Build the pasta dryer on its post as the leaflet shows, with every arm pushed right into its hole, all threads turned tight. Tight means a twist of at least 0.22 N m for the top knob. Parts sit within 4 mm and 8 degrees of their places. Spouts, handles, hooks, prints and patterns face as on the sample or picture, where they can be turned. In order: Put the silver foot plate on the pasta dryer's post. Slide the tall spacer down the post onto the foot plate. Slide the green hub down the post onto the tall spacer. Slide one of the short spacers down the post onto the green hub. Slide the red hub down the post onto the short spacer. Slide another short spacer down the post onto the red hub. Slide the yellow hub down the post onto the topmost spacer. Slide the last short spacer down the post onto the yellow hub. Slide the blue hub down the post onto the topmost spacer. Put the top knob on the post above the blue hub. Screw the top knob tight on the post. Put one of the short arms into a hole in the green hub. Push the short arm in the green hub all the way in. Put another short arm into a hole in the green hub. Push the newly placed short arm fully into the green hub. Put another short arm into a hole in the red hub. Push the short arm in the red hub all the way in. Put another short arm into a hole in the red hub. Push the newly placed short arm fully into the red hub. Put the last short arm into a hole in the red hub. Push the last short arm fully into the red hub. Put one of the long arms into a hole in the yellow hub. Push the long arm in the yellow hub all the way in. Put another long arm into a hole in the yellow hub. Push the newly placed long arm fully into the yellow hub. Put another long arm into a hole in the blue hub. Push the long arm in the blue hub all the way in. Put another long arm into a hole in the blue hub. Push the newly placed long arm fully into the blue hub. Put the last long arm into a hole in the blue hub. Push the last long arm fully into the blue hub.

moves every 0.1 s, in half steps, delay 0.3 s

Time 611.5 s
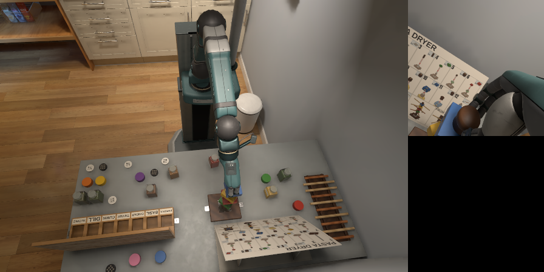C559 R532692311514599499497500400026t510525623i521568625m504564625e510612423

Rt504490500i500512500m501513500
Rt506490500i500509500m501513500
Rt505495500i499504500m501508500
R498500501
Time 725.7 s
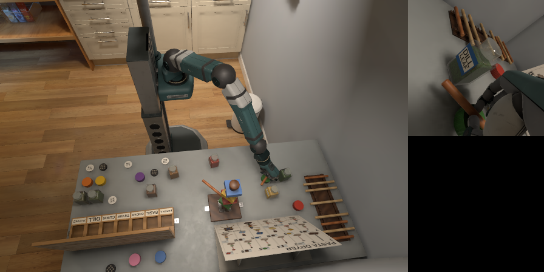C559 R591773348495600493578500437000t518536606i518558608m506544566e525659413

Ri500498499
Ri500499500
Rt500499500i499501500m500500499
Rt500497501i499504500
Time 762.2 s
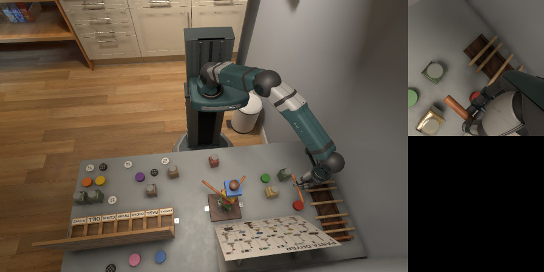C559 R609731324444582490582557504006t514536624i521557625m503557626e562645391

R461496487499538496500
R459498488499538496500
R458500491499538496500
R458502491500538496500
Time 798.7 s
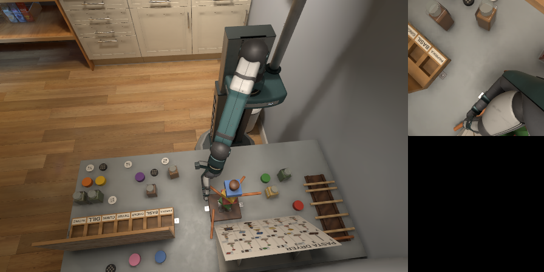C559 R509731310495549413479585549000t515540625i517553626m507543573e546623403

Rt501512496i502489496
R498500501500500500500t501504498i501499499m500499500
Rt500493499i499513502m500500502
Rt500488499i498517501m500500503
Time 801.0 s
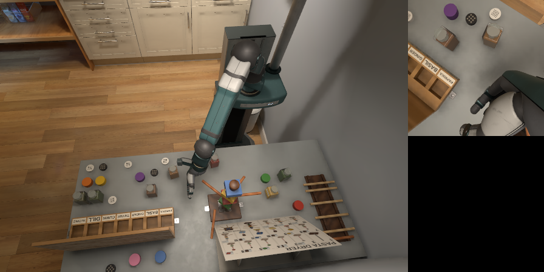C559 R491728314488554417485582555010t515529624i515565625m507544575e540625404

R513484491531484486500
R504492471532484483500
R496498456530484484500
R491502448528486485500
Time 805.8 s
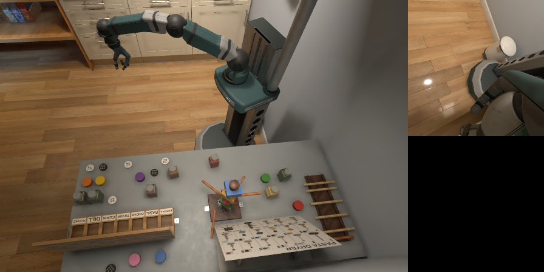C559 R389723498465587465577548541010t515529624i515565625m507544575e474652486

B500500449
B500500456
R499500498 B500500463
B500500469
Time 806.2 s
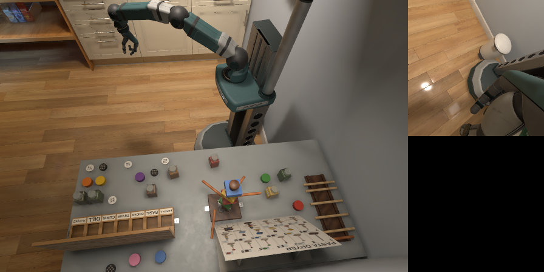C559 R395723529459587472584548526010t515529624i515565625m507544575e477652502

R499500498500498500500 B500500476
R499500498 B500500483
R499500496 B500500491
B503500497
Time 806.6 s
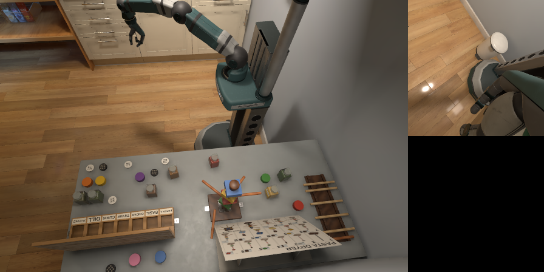C559 R401723547456587477586548517010t515529624i515565625m507544575e480652512

B512500500
B526500501
B541500501
B553500501
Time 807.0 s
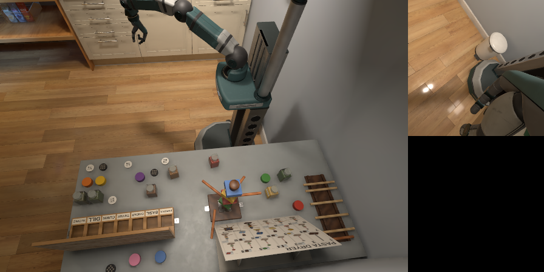C559 R403723552455587478586548515010t515529624i515565625m507544575e480652514

B561500500
B563500500
B562500500
B557500501
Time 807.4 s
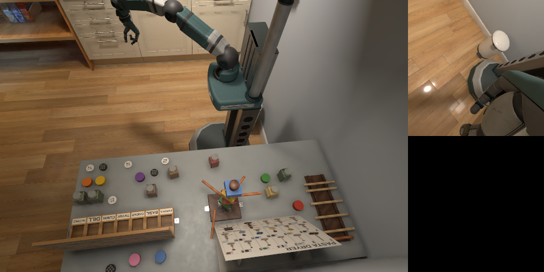C559 R388723550455587478586548515010t515529624i515565625m507544575e466652512

B548500500
B536500500
B521500500
B507500502
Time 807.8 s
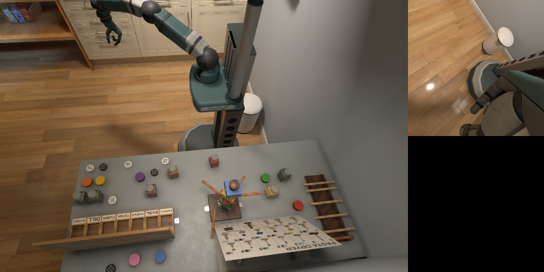C559 R363723547455587478586548515010t515529624i515565625m507544575e441652509

B500500506
B498500512
B499500520
R497502497 B500500528
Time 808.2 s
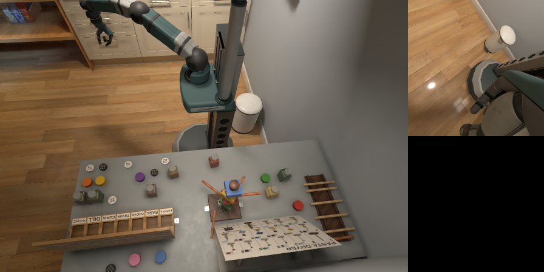C559 R352724546456587478586548515010t515529624i515565625m507544575e430652508

B501500535
B500500541
R499500498 B500500547
B500500553
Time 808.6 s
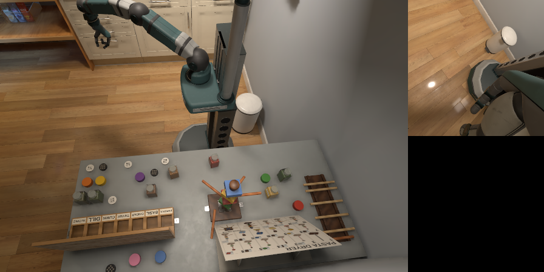C559 R350723538457587476585548519010t515529624i515565625m507544575e429652504

B500500559
R499500498 B500500565
B500500570
B500500574
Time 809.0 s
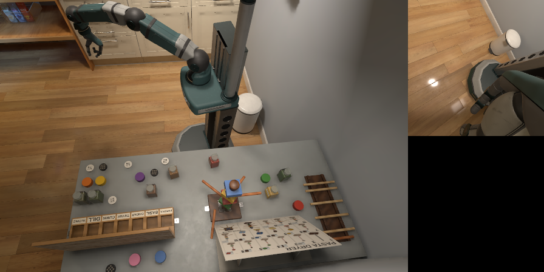C559 R343723516460587470582548530010t515529624i515565625m507544575e426652493

B500500577
B500500581
R499500498 B500500584
B500500586
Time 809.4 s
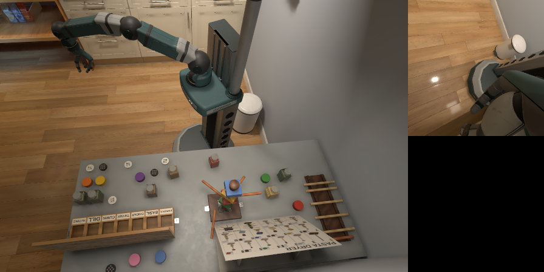C559 R338723481467587463575548546010t515529624i515565625m507544575e424652475

B500500588
B500500589
B500500590
B500500589
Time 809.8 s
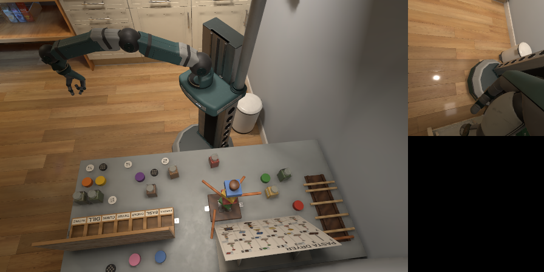C559 R341723439476587456562548562010t515529624i515565625m507544575e426652454

B500500590
B500500588
B500500586
R501498502 B500500583
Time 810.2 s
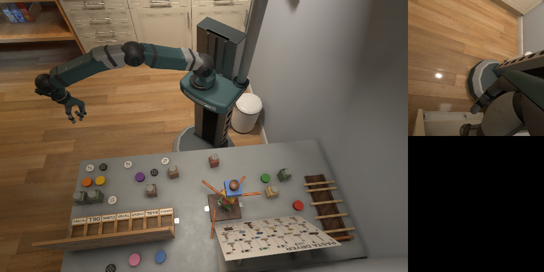C559 R356723397488587452544548576010t515529624i515565625m507544575e434652432

B500500580
B500500576
B500500573
B500500568
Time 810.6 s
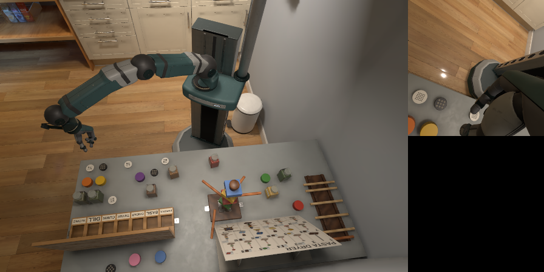C559 R376723365499587450527548584010t515529624i515565625m507544575e447652414

B500500563
R498500501 B500500557
B500500551
B500500544
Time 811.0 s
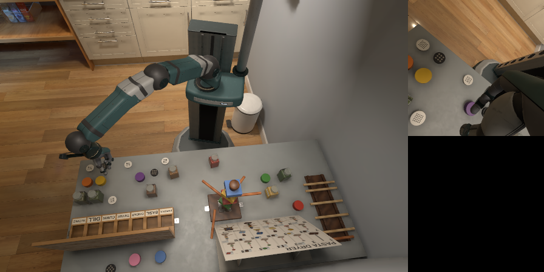C559 R406723335511587452506548587010t515529624i515565625m507544575e461652402

R499500503 B500500538
B500500532
R498500501 B500500525
R498500501 B500500518
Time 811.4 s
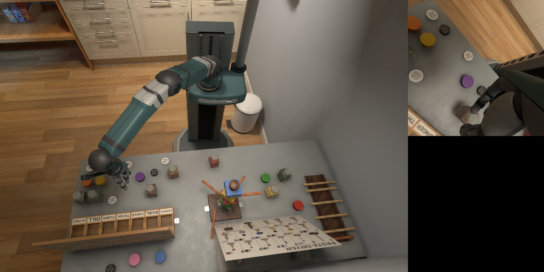C559 R428723321518587454493548587010t515529624i515565625m507544575e472652395

R496500501 B500500510
B503500503
B513500500
B526500499
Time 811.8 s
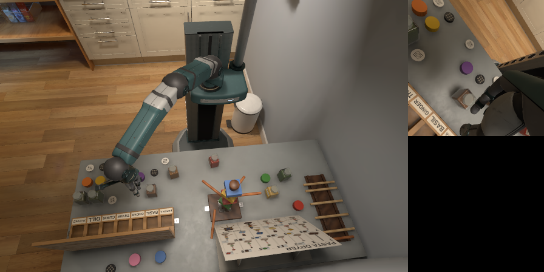C559 R440723315521587455486548587010t515529624i515565625m507544575e478652392

B534500500
B529500500
hold
hold
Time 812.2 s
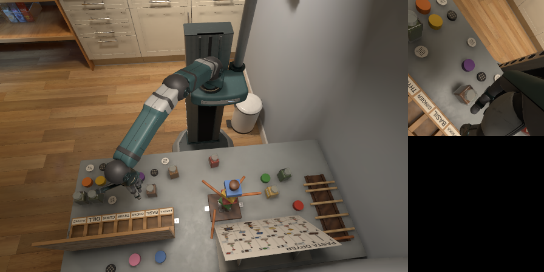C559 R441723310522587455486549586010t515529624i515565625m507544575e479652387

hold
hold
hold
hold
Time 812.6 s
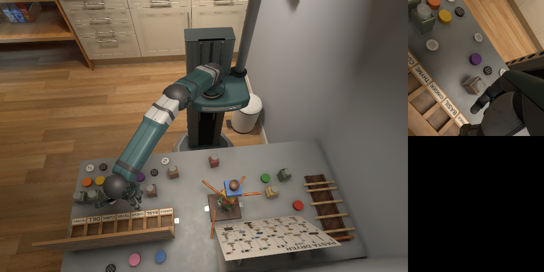C559 R442723302522587455486548587010t515529624i515565625m507544575e480652379

hold
hold
hold
hold
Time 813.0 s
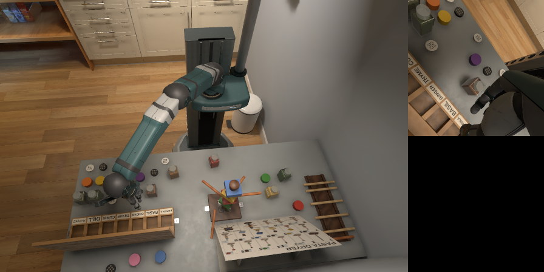C559 R442723302522587455486548586010t515529624i515565625m507544575e480652380

R502500499
R514504497498494501500t500502500i500498500m500500499
R531510490497486499500t500508498i501493498m500500497
R548514486497476499500t500503499i500498499m500500499
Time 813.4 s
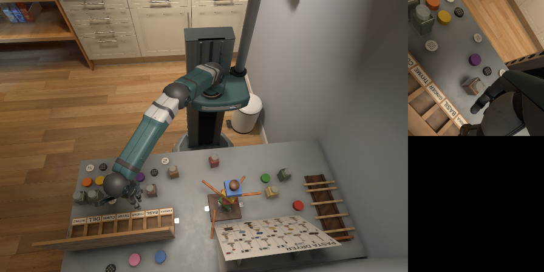C559 R442723302522587455486548586010t515529624i515565625m507544575e480652380

R562520483495468498500t501508498i502492498m500500498
R571524479493464498500t500499501i500502501m499500501
R573524478493464498500t501505499i501495499m500500499
R575524478495462498500t501510497i501491497m500500497
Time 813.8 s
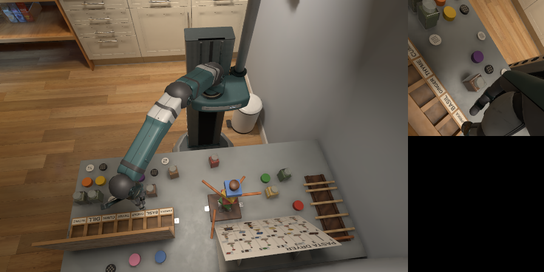C559 R447725301526586456478550584003t515534623i516561624m507544573e483650379

R575524478495462498500t500495501i499505501m500500502
R575526478493462498500t499492502m500500502
R575526478493462498500
R577530477495462498500m500500501
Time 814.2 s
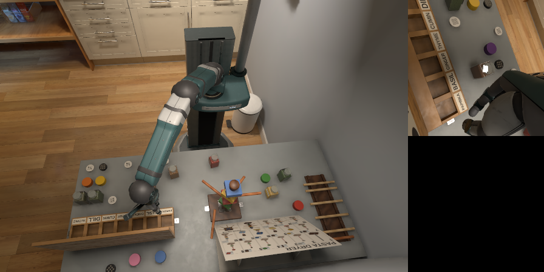C559 R463730296538584461458553573000t516539622i517556623m506544572e489648378

R578538479497462499500
R576548481501462497500
R577558483503462497500
R572572487507466495500
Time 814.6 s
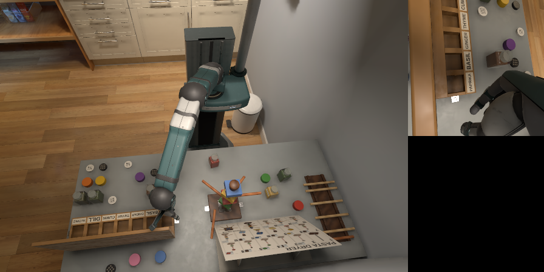C559 R479735292548582470440556557008t515531624i515564625m506544574e496648375

R568582493509468496500
R559584499511472496500
R551578500511478496500
R537562501509484496500
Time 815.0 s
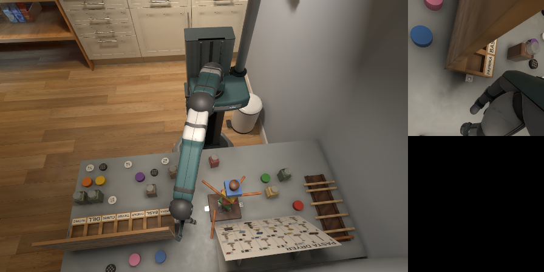C559 R495747289557581485429557541008t515531624i515564625m506544574e503656370

R523544500506488498500
R511522500
hold
hold
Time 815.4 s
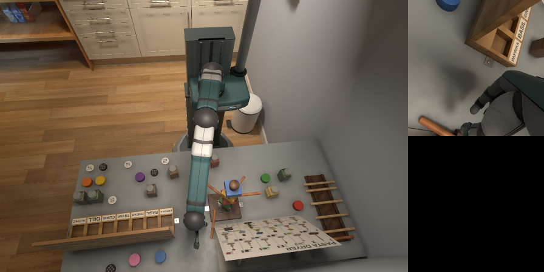C559 R507763289560580502424556533008t515531624i515564625m506544574e507671364

hold
hold
R512504498498498501500
R526510496496496500500
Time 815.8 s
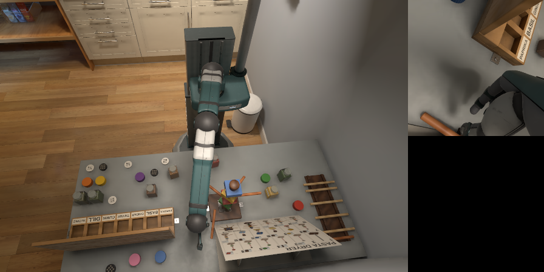C559 R508766290560580504424556532008t515531624i515564625m506544574e508673364

R533514498496494500500
R530516499496494500500
R522518500
R517518500498498501500
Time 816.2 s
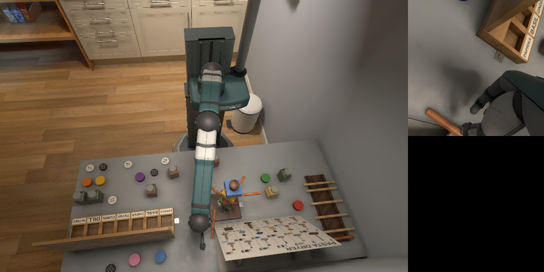C559 R511767289560580504423557529008t515531624i515564625m506544574e509673364

R515520501500498500500
R513518501500496500500
R509510501
hold
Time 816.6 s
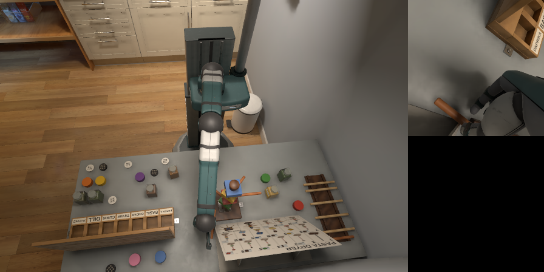C559 R516771289560580504422557526008t515531624i515564625m506544574e512674363

R500500500
hold
Rt500504500i500497500
hold
Rt500504500
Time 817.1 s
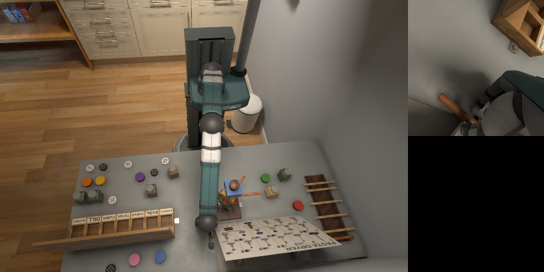C559 R517773289560580505422557525008t515531624i515564625m506544574e513675363

Rt500499500i500497500
Ri500497500
Ri500497500
Ri500497500
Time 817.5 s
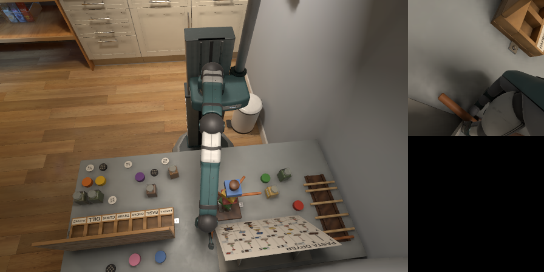C559 R517773289560580505422557525004t515533624i516561625m506544574e513675363

Ri500497500
Ri500496500
Ri501496500
Rt501503499i501497499
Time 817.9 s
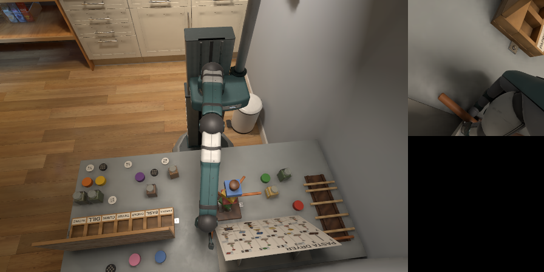C559 R517773289560580505422557525004t515532624i516558625m506544574e513675363

Rt501507498i501494497m500500498
Rt501510497i501492496m500500497
Ri501492497m500500497
Rm500500497
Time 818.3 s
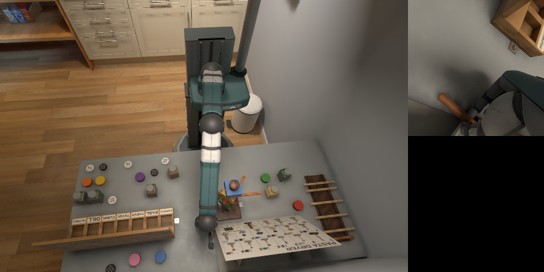C559 R517773289560580505422557525003t515532624i516556626m506544574e513675363

Rt501509498m500500497
Ri501492497m500500497
R498498501t501510498i501491497m500500497
R494488500500502500500m500500497
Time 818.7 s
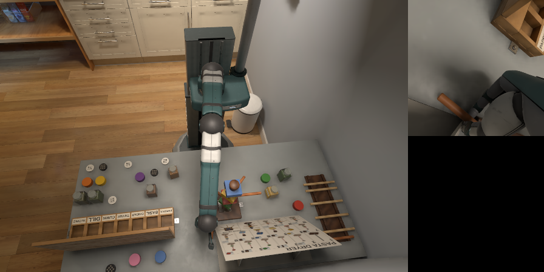C559 R517773289560580505422557525001t515533624i516555625m506544570e513675363

R489476500t501510497m500500497
R485470501500502500500i502490496m500500497
R484470502500502500500m500500497
R485470501500504500500t501510497
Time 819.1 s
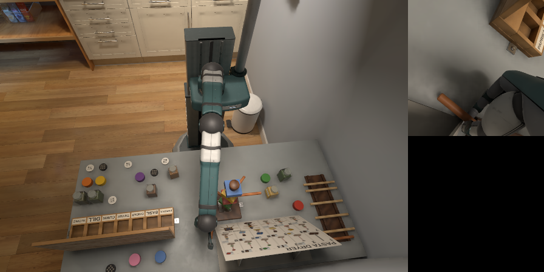C559 R516771289560580504422557526001t515534624i516556625m507544567e512675363

R487474501m500501498
R492484501t501511496i501490496
Rt502512496
Ri502489496
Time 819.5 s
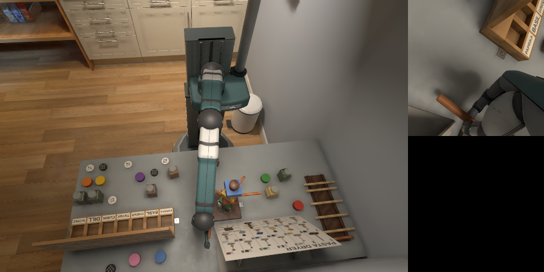C559 R513765289560580503423557527001t515534624i517555625m507544564e511670364

hold
R501498502
R501484513499494498500
R500468528499484498500
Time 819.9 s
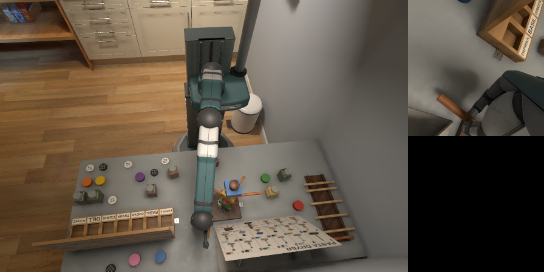C559 R513764289560580503423557527001t515534624i516555625m507545563e510669365

R500446545499476496500
R500432556498470494500
R501420564500464494500
R502418568500462494500
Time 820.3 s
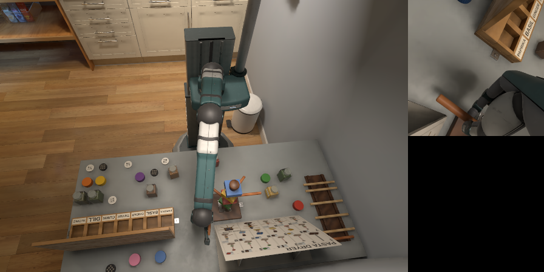C559 R513760293561579507422558522001t515534624i517555625m507545563e510663366

R502416568499462492500
R502416568500460494500
R502414568500460494500
R502416568498460494500
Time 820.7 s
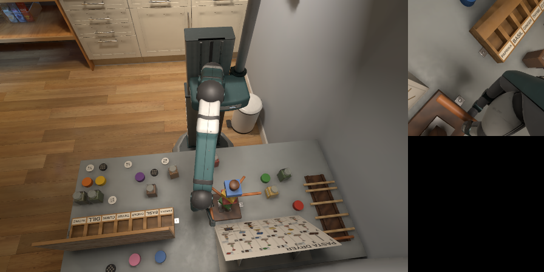C559 R513744307561577521422562501001t515534624i517555625m507545563e510644375

R504418567498462494500
R506420566500462494500
R510430558500460494500
R518442551500460494500
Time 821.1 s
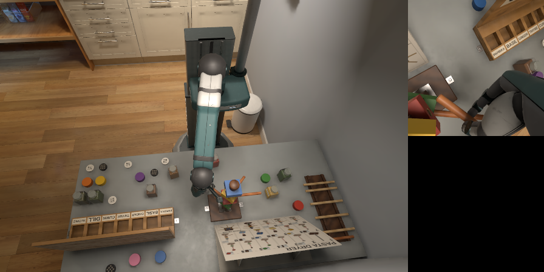C559 R513726321557574535427565478001t515534624i517555625m507545563e511628389

R525456542500460496500
R530466538500462496500
R532472533500462496500
R535478529499460496500
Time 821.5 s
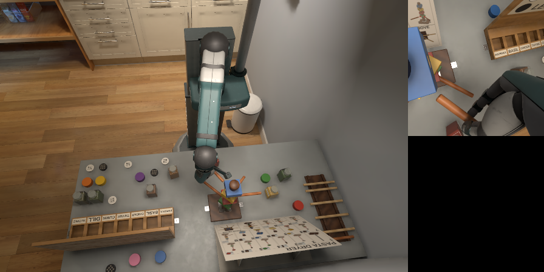C559 R516713334548573549439568459001t515534624i517555625m507545563e512617402

R540484525499460496500
R540488521499462496500
R541492518500462496500
R543494518500462496500
